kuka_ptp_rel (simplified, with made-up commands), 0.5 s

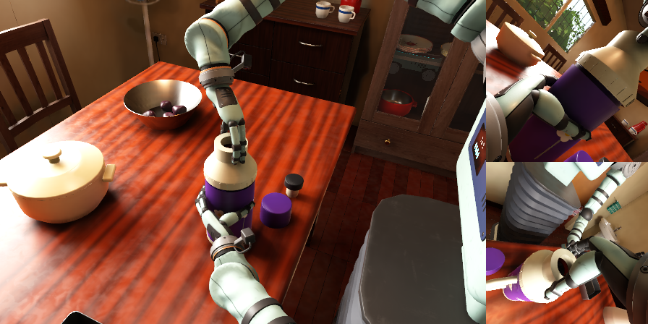R joints 108 41 -127 79 -32 74 41, 452 -115 261, 1 1 -100, -69 72 0, 81, tips 13 -7 104, 18 88 105, 3 85 105. L joints 19 3 -35 66 146 -27 -31, 447 -104 128, -3 -100 3, -100 3 0, 81, tips 13 11 102, 18 -98 98, 4 -99 101. Torso joints 330. Base. Camera 227 407 674, 28 -73 -63, -92 -38 4

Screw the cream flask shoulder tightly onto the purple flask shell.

R: PTP_REL {A1 -0.61, A2 -3.78, A3 0.55, A4 -4.92, A5 -6.62, A6 10.10, A7 -11.75}
R: GRIP(64.1)
R: SET_thumb({thumb_x 0.3, thumb_y 6.1, thumb_z 0.0})
R: SET_index({index_x -0.1, index_y -6.1, index_z 0.2})
R: SET_middle({middle_x 0.1, middle_y -7.1, middle_z 0.0})
L: PTP_REL {A1 -0.01, A2 0.00, A3 -0.04, A4 0.06, A5 -0.04, A6 0.08, A7 -0.01}
L: SET_thumb({thumb_x 1.1, thumb_y 0.4, thumb_z 0.2})
L: SET_index({index_x 0.0, index_y 1.0, index_z 0.5})
L: SET_middle({middle_x -0.9, middle_y -0.5, middle_z 0.4})
